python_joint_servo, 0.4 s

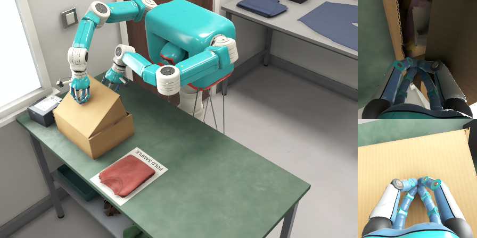R joints 111 22 -106 53 -60 72 6, 598 -60 192, 15 0 -99, -76 -64 -11, 2, tips 0 -9 123, 10 0 124, 0 6 122, -8 0 122. L joints 90 20 -73 98 -122 84 144, 466 -61 163, 49 -16 -86, 62 75 22, 3, tips 0 7 123, 9 0 124, 0 -9 123, -8 0 123. Torso joints 417. Base. Camera 1192 1290 1257, -50 -58 -64, -74 67 -3
right.servo_j([1.929, 0.388, -1.854, 0.923, -1.055, 1.255, 0.109])
right.gripper.move(0.002)
right.move_thumb(0.000, -0.009, 0.123)
right.move_index(0.010, 0.000, 0.124)
right.move_middle(0.000, 0.006, 0.122)
right.move_ring(-0.008, 0.000, 0.122)
left.servo_j([1.567, 0.346, -1.267, 1.714, -2.122, 1.469, 2.519])
left.gripper.move(0.003)
left.move_thumb(0.000, 0.007, 0.123)
left.move_index(0.009, 0.000, 0.124)
left.move_middle(0.000, -0.009, 0.123)
left.move_ring(-0.008, 0.000, 0.123)
torso.move(0.417)
base.move(0.000, 0.000, 0.000)

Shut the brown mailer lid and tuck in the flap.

right.servo_j([1.915, 0.384, -1.861, 0.943, -1.057, 1.239, 0.122])
right.gripper.move(0.013)
right.move_thumb(0.000, -0.008, 0.123)
right.move_index(0.009, 0.000, 0.123)
right.move_middle(0.000, 0.018, 0.128)
right.move_ring(-0.012, 0.000, 0.125)
left.servo_j([1.589, 0.344, -1.328, 1.768, -2.284, 1.472, 2.594])
left.gripper.move(0.005)
left.move_thumb(0.000, 0.010, 0.124)
left.move_middle(0.000, -0.008, 0.123)
left.move_ring(-0.013, 0.000, 0.124)
